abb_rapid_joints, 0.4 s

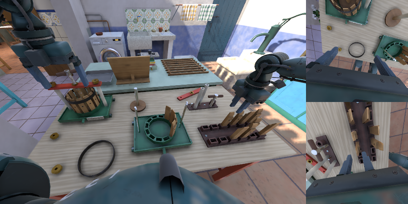R joints 114 55 -120 92 -77 81 -73, 488 -335 165, -1 0 -100, -97 -26 1, 31. L joints 146 67 -124 110 -64 103 -125, 369 337 319, -2 1 -100, 26 -96 -1, 110. Torso joints 335. Base. Head 7 43. Camera 112 10 509, 73 9 -68, 12 -99 0
T_ROB_R: MoveAbsJ [114.3,55.3,-120.1,91.9,-76.5,80.6,-73.2], vmax, fine, tool0;
T_ROB_R: g_MoveTo 31.0;
T_ROB_L: MoveAbsJ [146.4,66.7,-123.6,110.0,-64.3,102.7,-125.2], vmax, fine, tool0;
T_ROB_L: g_MoveTo 110.0;
Set_torso [335.5];
Set_base [0.0,0.0,0.0];
Set_head [7.1,42.9];

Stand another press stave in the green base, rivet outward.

T_ROB_R: MoveAbsJ [113.2,55.4,-120.3,92.0,-77.3,79.4,-73.1], vmax, fine, tool0;
T_ROB_L: MoveAbsJ [146.4,66.7,-123.6,109.9,-64.3,102.6,-125.2], vmax, fine, tool0;
Set_base [-0.1,-0.1,0.0];
